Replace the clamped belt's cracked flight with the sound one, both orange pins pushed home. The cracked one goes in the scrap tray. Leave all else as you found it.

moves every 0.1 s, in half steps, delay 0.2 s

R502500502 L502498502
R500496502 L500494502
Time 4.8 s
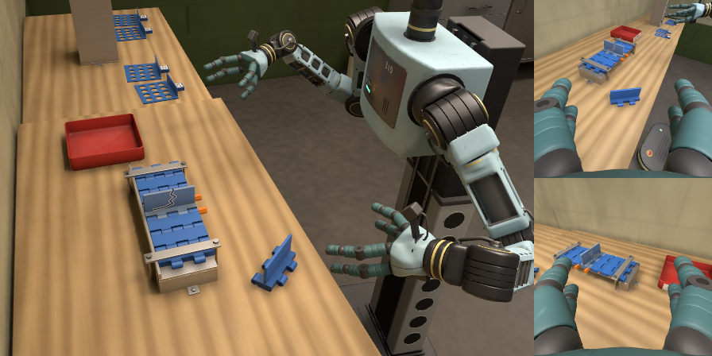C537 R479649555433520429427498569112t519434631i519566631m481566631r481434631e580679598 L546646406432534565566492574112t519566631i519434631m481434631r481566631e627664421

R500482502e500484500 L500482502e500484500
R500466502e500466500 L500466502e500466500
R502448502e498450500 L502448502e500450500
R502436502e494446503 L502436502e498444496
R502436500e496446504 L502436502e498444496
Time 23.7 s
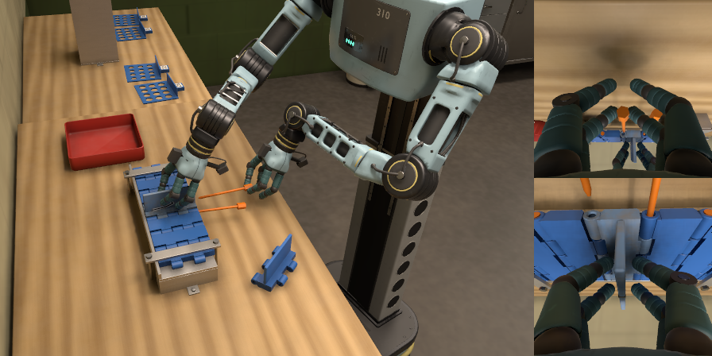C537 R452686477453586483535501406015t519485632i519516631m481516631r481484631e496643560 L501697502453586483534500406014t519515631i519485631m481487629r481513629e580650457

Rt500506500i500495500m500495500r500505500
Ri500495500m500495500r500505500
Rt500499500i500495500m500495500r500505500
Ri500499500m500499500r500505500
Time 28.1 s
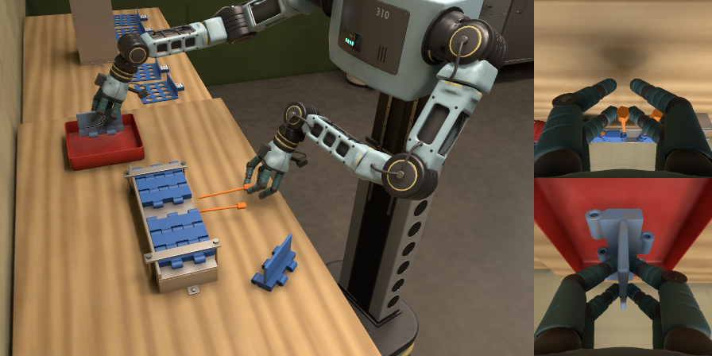C537 R391683559453586482536500407000t519492630i519509631m481509631r481492631e485629603 L501697502453586483534500406014t519515631i519485631m481487629r481513629e580650456

hold
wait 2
R504512500
R504530502t500521489i500468478m500468478r500531478
R504552502
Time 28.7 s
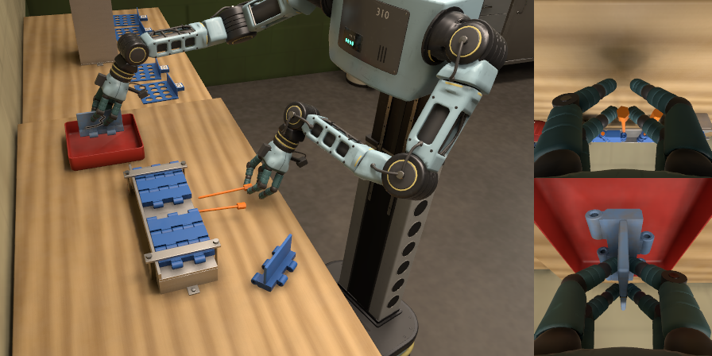C537 R391683559453586482536500407000t519492630i519509631m481509631r481492631e485629603 L501697502453586483534500406014t519515631i519485631m481487629r481513629e580650456

R502562502
R504556502
R504542500
R504522500
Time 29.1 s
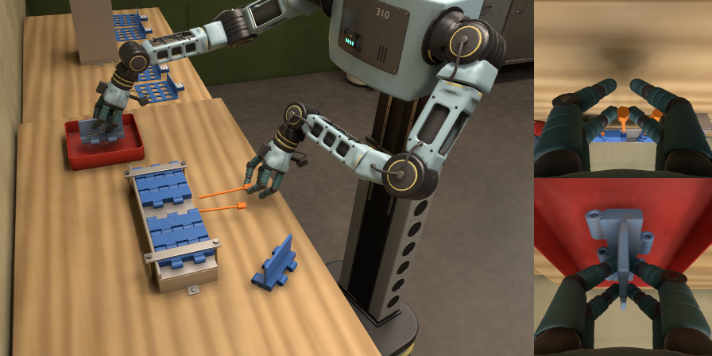C537 R391693559453586482536500407000t519492631i519509631m481509631r481492631e486631600 L501697502453586483534500406014t519515631i519485631m481487629r481513629e580650456

hold
R504500500
hold
hold
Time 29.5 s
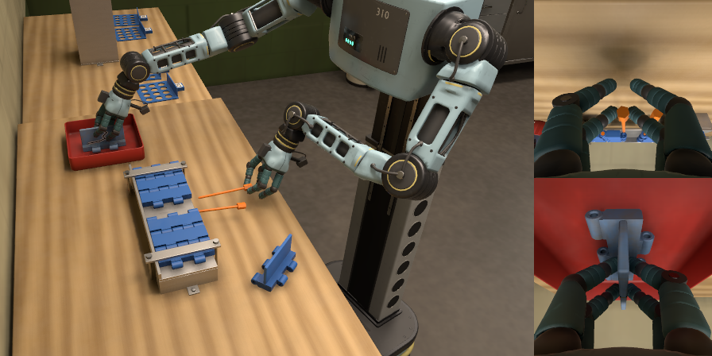C537 R391696559453586482536500407000t519492631i519509631m481509631r481492631e486632599 L501697502453586483534500406014t519515631i519485631m481487629r481513629e580650456

Rt500516493i500474485m500475485r500525485 L502480500
R502498500t500505498i500491496m500491496r500509496 L502460498
R502496500t500499500i500501500m500501500r500499500 L503430494500498500500
R502494500t500497500i500503500m500503500r500497500 L504414482500494500500
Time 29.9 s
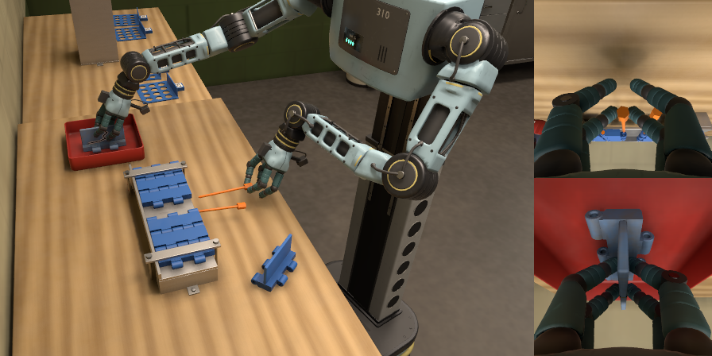C537 R391696559453586482536500407001t519492631i519509631m481509631r481492631e486632599 L501694502453586483534500406014t519515631i519485631m481487629r481513629e580650456

R504480498t500495500i500505500m500504500r500495500 L506418450500486500500
R504462498t500488500i500511500m500511500r500488500 L509436417500476500500
R511430493r500490500 L513462387500468500500
R520408486500498500500t500494500i500506500m500507500 L516482371498462500500
